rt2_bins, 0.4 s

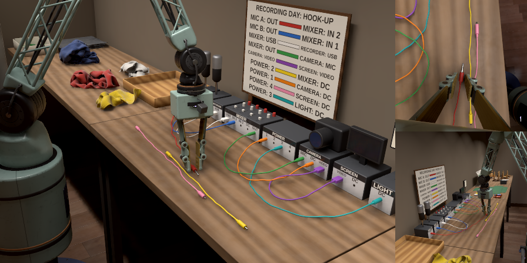R 542 -216 26, -1 -11 -99, -100 3 0, 25. Base. Camera 106 -1404 686, 33 86 -40, 94 -35 1

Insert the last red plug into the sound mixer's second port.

0 128 128 127 128 128 128 241 128 128 128
